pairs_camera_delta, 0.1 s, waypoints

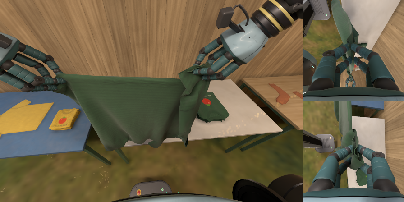R 148 -85 299, -45 42 79, -3 -89 46, 0, tips 19 -1 131, 19 11 132, -19 8 132, -19 -8 132. L -261 -56 274, 40 37 84, -14 -88 46, 0, tips 19 0 129, 19 -12 133, -19 -7 132, -19 4 131. Base. Head -5 48. Camera 837, 0 -67 -74

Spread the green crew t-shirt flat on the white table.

R: position x=+0 y=+0 z=-1 rotation rx=+0.0 ry=+0.0 rz=-0.4 grip=+1 thumb thumb_x=+0 thumb_y=+30 thumb_z=-22 index index_x=+0 index_y=-45 index_z=-36 middle middle_x=+0 middle_y=-43 middle_z=-37 ring ring_x=+0 ring_y=+43 ring_z=-37 | L: position x=+0 y=+1 z=-1 rotation rx=-0.1 ry=+0.4 rz=-0.2 thumb thumb_x=-1 thumb_y=-27 thumb_z=-19 index index_x=+0 index_y=+47 index_z=-38 middle middle_x=+0 middle_y=+42 middle_z=-37 ring ring_x=+0 ring_y=-40 ring_z=-35 | base forward=+0 left=+0 turn_left=+0.0
